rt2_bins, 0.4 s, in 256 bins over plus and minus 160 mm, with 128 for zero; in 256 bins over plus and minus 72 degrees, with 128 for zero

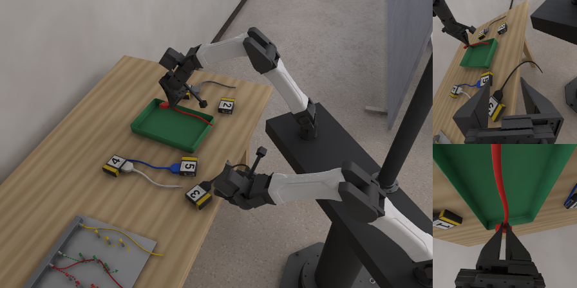R 478 -622 102, 43 -35 -83, 83 51 22, 7. L 394 -204 149, -14 -83 -54, -79 42 -44, 64. Camera 724 499 1096, -24 -64 -73, -92 39 -4

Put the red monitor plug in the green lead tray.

0 140 77 83 110 142 138 255 128 133 132 127 128 128 36
